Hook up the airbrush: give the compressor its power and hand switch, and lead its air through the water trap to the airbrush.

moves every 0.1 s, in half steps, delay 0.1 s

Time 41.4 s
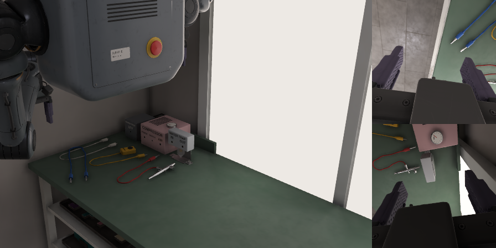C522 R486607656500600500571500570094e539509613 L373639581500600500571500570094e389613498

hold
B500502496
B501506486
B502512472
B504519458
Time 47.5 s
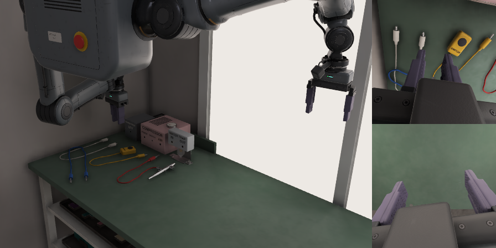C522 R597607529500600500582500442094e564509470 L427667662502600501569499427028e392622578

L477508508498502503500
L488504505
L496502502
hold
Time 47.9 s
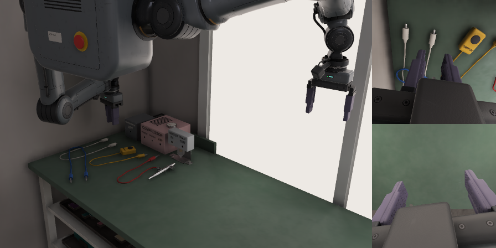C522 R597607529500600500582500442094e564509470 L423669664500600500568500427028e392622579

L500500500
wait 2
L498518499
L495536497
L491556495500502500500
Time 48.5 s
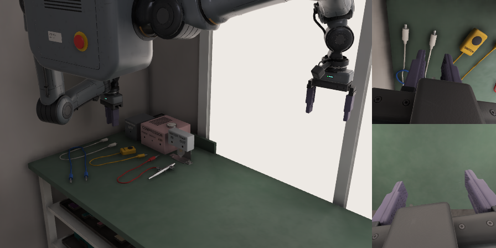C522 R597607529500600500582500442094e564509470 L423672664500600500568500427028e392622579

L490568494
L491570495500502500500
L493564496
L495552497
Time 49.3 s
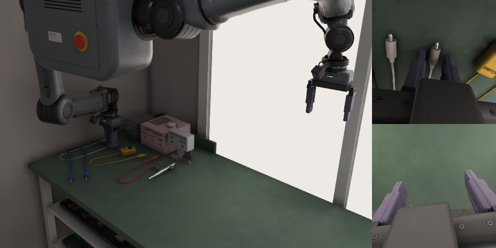C522 R597607529500600500582500442094e564509470 L421694662500600500567500426028e392622578

hold
L500502500
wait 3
L500500500500500500472
hold
hold
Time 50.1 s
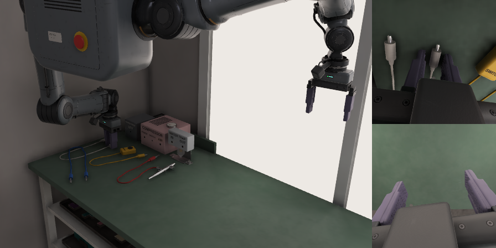C522 R597607529500600500582500442094e564509470 L420695662500600500567500426028e392622578

hold
hold
hold
L502488501
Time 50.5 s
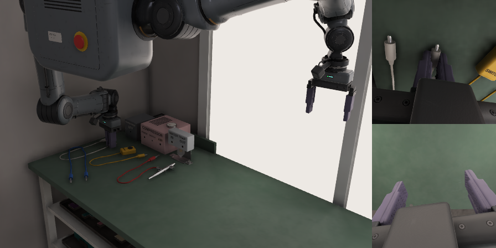C522 R597607529500600500582500442094e564509470 L420695662500600500567500426012e392622578

L503470499
L521464496
L554468489500498500500
L581478486500496500500
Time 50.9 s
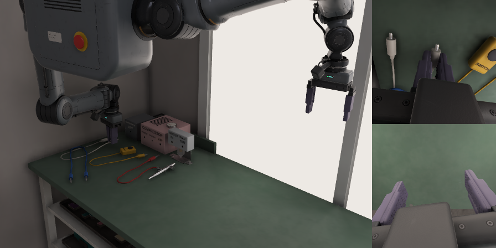C522 R597607529500600500582500442094e564509470 L426688661500600500567500426012e392622578

L591488485500494500500
L588496488
L574500491500496500500
L554500498
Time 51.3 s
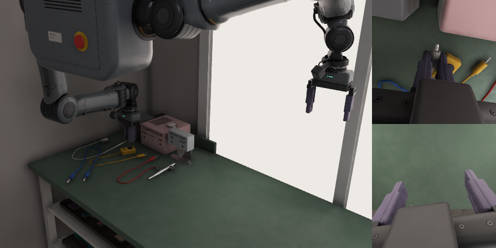C522 R597607529500600500582500442094e564509470 L445687658500600500570500428012e395621583

L531500506
L514500508
L506498506
hold
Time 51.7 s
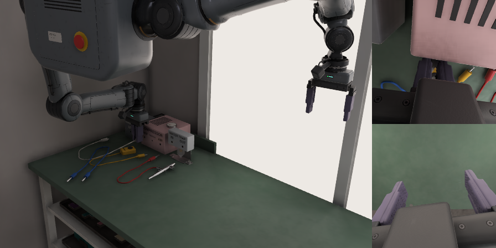C522 R597607529500600500582500442094e564509470 L449687660500600500570500429012e398621586

L500500500
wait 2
L503502502
L506502506
L508500507
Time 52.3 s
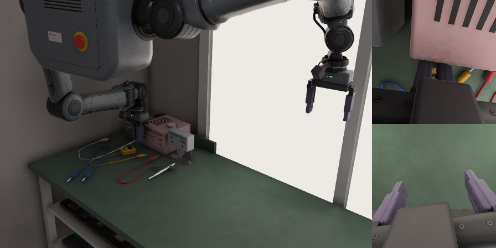C522 R597607529500600500582500442094e564509470 L450687660500600500570500429012e399621586

L508498509
L508496509
L510496510503500499500
L510496510504500498500
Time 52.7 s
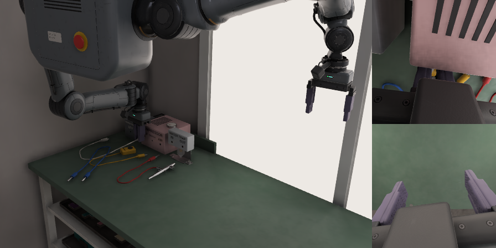C522 R597607529500600500582500442094e564509470 L451687661499600500570500429012e400621588

hold
hold
L512494511
L516492516505500496500
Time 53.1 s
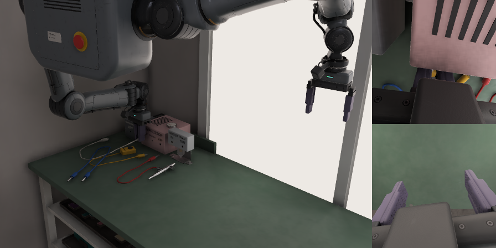C522 R597607529500600500582500442094e564509470 L451687661500600500570500429012e400621588

L522490522506500494500
L528486527507500492500
L530484528
L530482528508502493500
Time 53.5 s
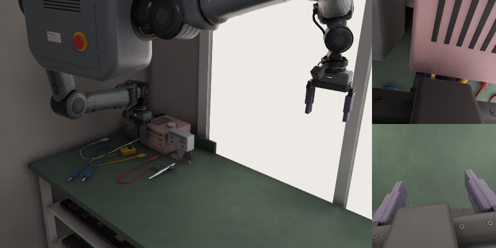C522 R596608528500600499582500442094e564509470 L452687663500600500570500429012e402620590

L532482529
L533482530
hold
L532484529
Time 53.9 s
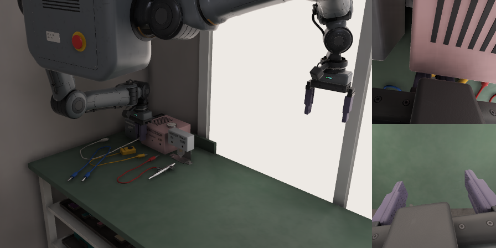C522 R596608528500600499582500442094e564509470 L452687663500600500570500428012e402620590

L523488520506500494500
L512494511504500498500
L505498503501500498500
L501502498500500500500
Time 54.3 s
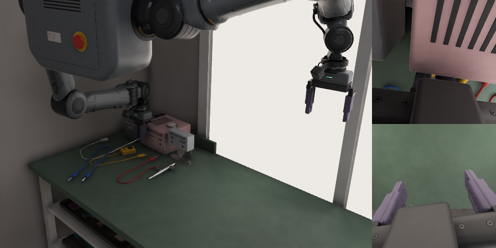C522 R597607529500600500582500442094e564509470 L452687663500600500570500428012e401620590

L500502496
hold
hold
L500502496498500499512
hold
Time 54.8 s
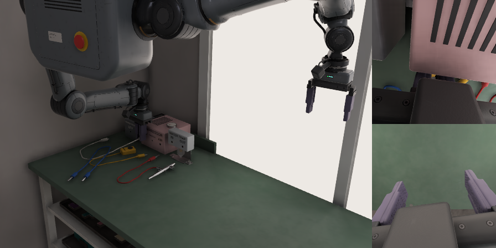C522 R597607529500600500582500442094e564509470 L452687663500600500570501428012e400620589

hold
hold
L499496502
L497480498
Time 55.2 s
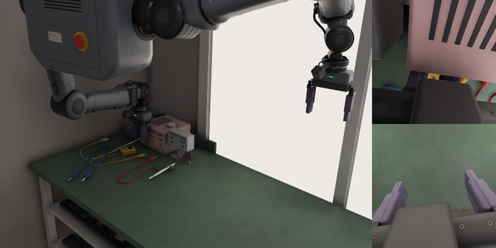C522 R597607529500600500582500442094e564509470 L452687662500600500570500428024e401620589

L489466496
L462464502502500504500
L436468512504502505500
L414484522504502505500
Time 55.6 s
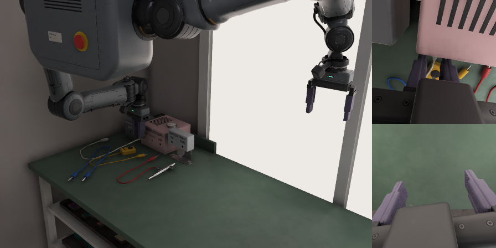C522 R597607529500600500582500442094e564509470 L447680662498600501570502428024e395621587

L405504526506504506500
L404510528508504507500
L405510529508504507500
L416506526506502506500
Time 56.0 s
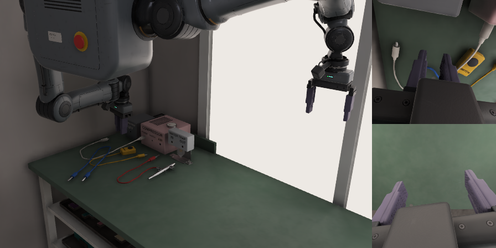C522 R597607529500600500582500442094e564509470 L428680667495600505568507427024e388621585

L434506520504502505500
L458504513
L477502508
L489500503502500501500
